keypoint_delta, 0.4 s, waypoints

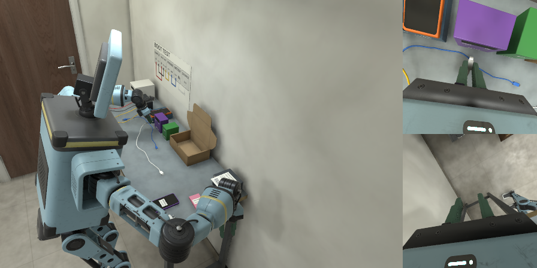R 176 941 659, 7 96 -26, -96 0 -28, 36. L -269 976 1510, 31 93 18, 52 -1 -85, 11. Base. Camera 1907, 4 57 82, 100 -7 0

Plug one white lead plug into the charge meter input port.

R500500500500500500500500500 L503503497494500510506499491 B500500500
